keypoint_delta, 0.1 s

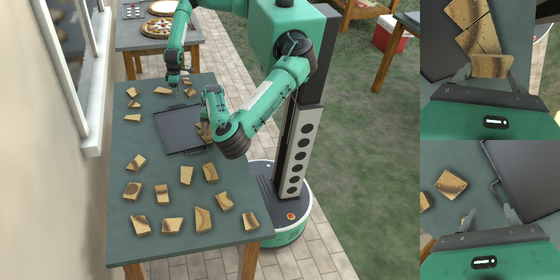R -187 971 1438, 0 100 -1, -5 -1 -100, 63. L 9 969 1118, 0 100 0, 98 0 -20, 85. Base. Camera 1039, -1 67 74, 100 1 0

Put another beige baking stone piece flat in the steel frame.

R471501539509500499490500501 L477500562491501524507499475 B500500500
